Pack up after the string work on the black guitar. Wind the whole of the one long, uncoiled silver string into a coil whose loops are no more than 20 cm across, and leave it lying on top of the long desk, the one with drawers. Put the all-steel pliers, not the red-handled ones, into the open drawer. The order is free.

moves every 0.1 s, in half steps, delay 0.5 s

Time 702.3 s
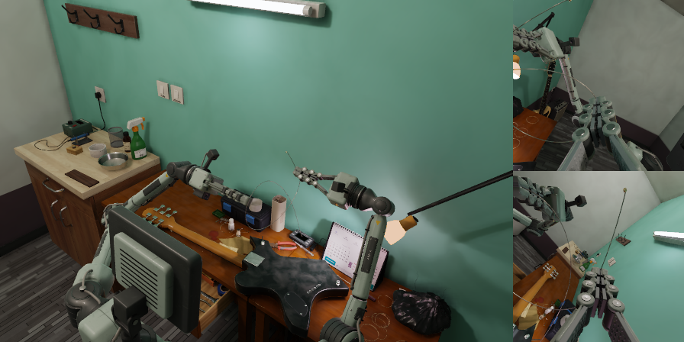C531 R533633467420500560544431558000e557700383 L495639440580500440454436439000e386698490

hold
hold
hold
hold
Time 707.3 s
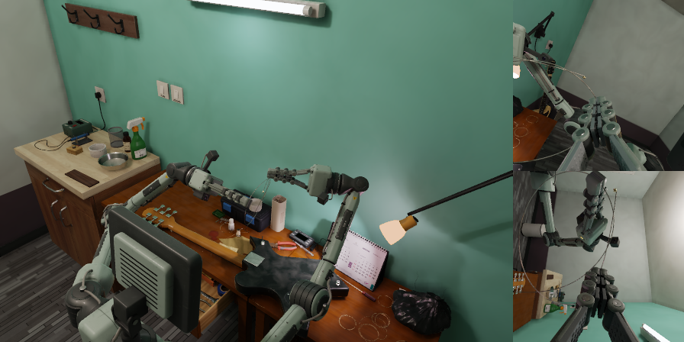C531 R515637471402486515517404524000e540694403 L495639440580500440454436439000e386698490

R502500496498510497500
hold
hold
hold
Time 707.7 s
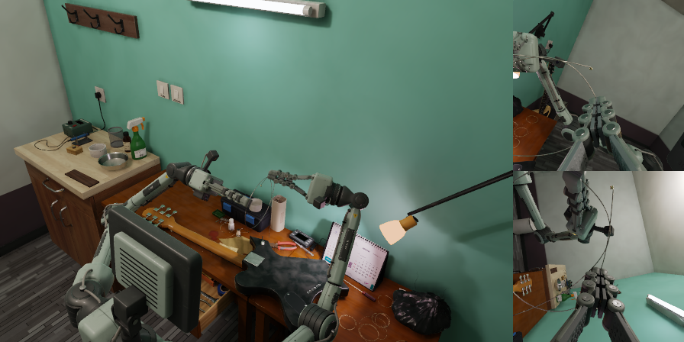C531 R516637468408490538522407530000e547707395 L495639440580500440454436439000e386697490

hold
hold
hold
hold
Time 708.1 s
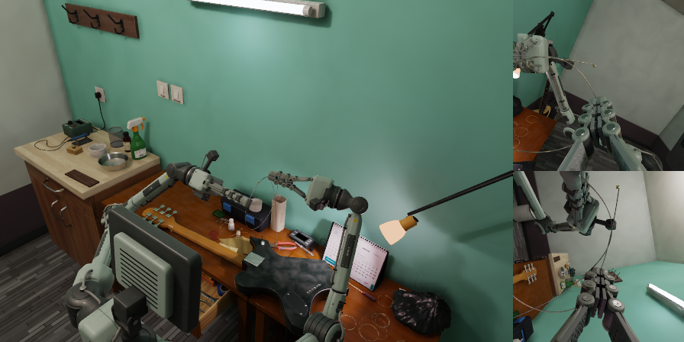C531 R516637468409491540523407530000e549708393 L495639440580500440454436439000e386698490

hold
hold
hold
hold
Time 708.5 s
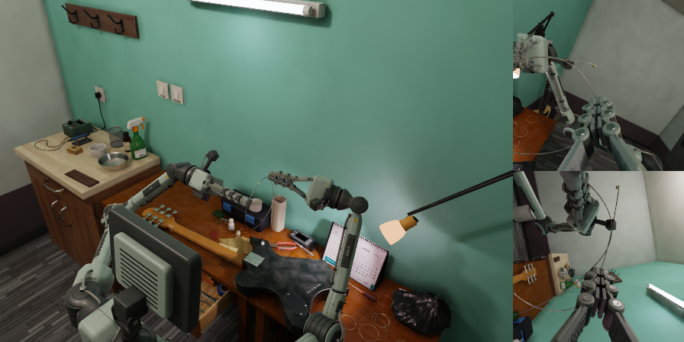C531 R516637468409491540522407530000e549708394 L495639440580500440454436439000e386698490

hold
hold
hold
hold
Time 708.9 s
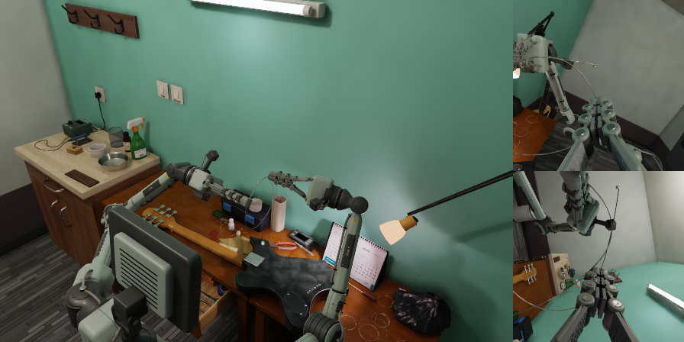C531 R516637468409491540522407530000e549708394 L495639440580500440454436439000e386698490

hold
hold
hold
hold
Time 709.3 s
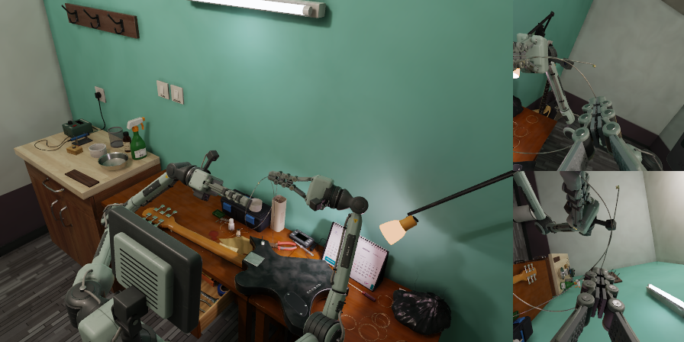C531 R516637468409491540522407530000e549708394 L495639440580500440454436439000e386698490

hold
hold
hold
hold
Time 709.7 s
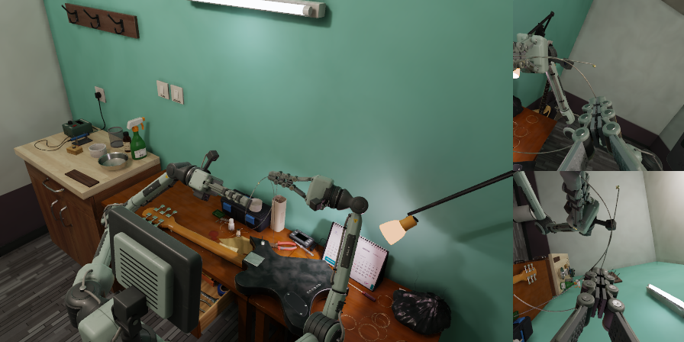C531 R516637468409491540522407530000e549708394 L495639440580500440454436439000e386698490

hold
hold
hold
hold
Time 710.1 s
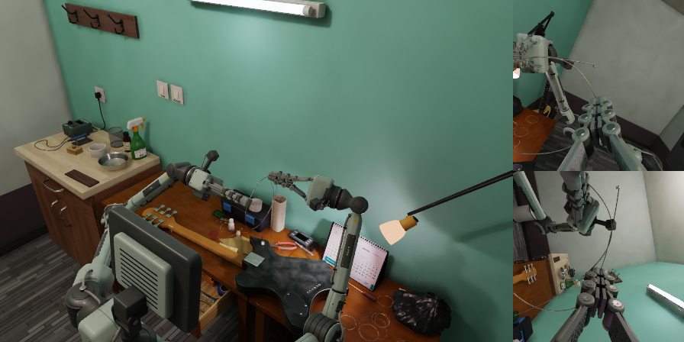C531 R516637468409491540522407530000e549708394 L495639440580500440454436439000e386698490

L500500500500500500526
hold
hold
hold
